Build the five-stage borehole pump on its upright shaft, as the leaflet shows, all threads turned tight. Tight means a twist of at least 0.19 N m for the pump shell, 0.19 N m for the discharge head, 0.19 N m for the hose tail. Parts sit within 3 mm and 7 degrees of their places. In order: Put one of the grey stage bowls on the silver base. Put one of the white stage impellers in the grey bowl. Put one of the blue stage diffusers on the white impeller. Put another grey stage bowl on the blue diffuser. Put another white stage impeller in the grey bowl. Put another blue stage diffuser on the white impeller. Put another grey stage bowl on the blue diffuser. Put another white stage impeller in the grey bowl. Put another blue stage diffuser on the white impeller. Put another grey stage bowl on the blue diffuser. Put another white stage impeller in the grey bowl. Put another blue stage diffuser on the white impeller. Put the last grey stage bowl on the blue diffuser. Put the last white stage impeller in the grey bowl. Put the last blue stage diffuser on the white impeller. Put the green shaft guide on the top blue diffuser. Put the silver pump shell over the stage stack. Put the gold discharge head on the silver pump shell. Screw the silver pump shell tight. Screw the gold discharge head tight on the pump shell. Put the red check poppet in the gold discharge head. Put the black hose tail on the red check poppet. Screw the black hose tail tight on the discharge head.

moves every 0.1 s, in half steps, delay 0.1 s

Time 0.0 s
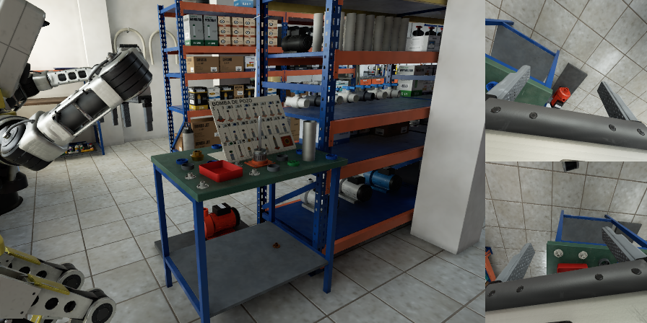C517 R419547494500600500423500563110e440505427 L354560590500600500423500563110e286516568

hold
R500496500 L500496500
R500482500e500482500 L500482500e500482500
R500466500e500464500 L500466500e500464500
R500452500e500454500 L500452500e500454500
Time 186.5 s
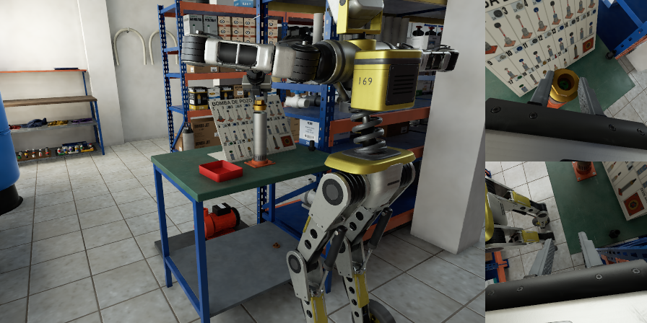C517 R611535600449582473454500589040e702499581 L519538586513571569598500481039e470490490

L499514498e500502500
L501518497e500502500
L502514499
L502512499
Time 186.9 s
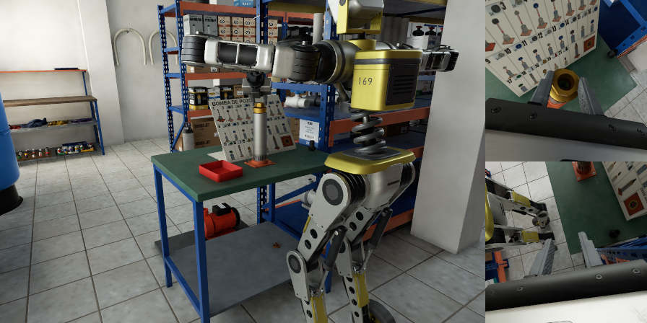C517 R610535600449582473454500589040e702500581 L519541586513571569598500481039e470491490

L500510500
L499506498
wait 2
L500500500
L500500500500500500514
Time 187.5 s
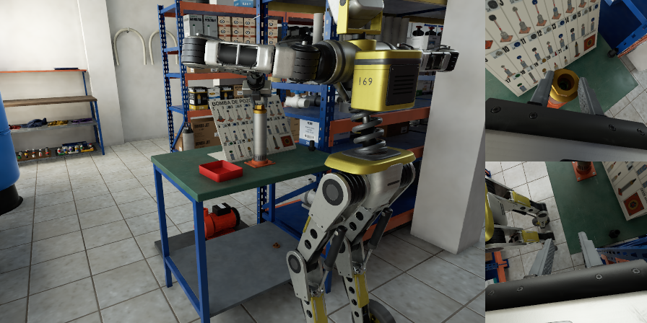C517 R611535600449582473454500589040e702500581 L519543586513571569598500481039e470492490

hold
hold
hold
hold
L498500501491492501500
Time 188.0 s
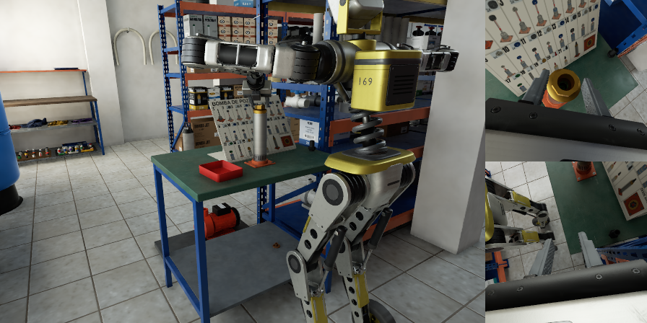C517 R611535600449582473454500589040e702500581 L519543586513571569598500481053e470492490

L496502501480482502500
L496504501465470502500
L496508498451458500500
L498506497439446496500
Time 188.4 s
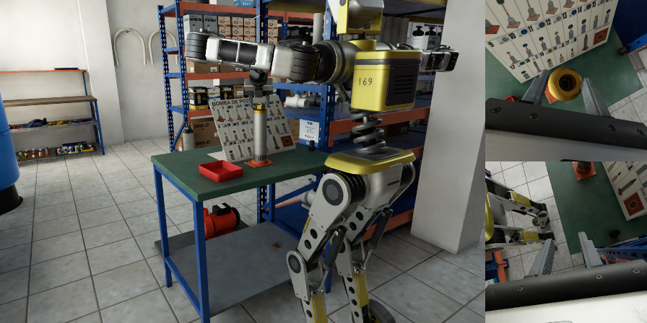C517 R611535600449582474454500589040e702500581 L518544586500586552600499502053e473486502

L499504496430436490500e547456603
L503502493433426481500
L507500493447418476500
L505500494469408480500
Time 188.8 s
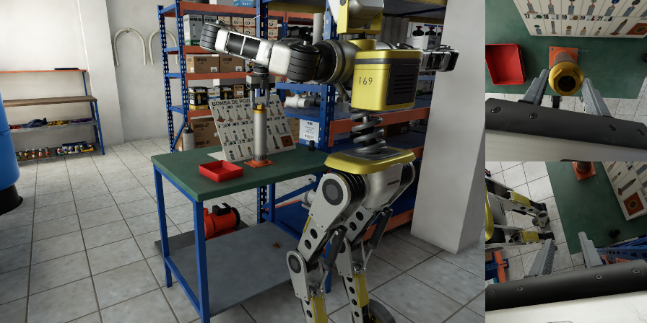C517 R611535600449582474454500589040e702499581 L519544585497600506585499553053e482480521

L502500496489398491500
L500500500498392497500e507484503
L500500500500392500500
L500502500500394500500
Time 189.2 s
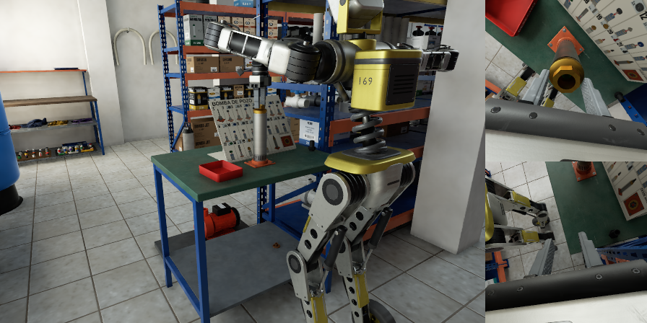C517 R611535600449582473454500589040e702499581 L519544584500600500524500597053e484478523

L500502500500398500500
L500502500500408500500
L500500500500424500500
L500500500500446500500
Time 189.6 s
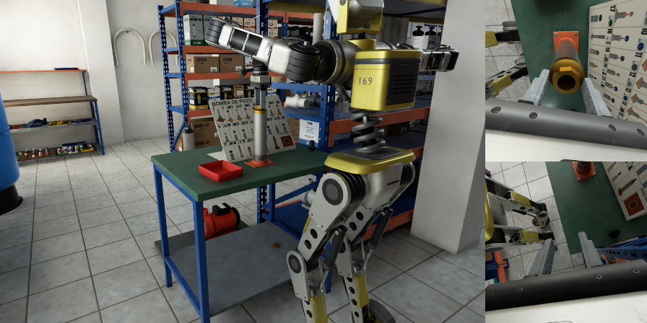C517 R611535600449582473454500589040e702499581 L519544584500600500458500591053e484476522

L500500500500466500497
L500500500500484500500
L500500500500494500485
hold
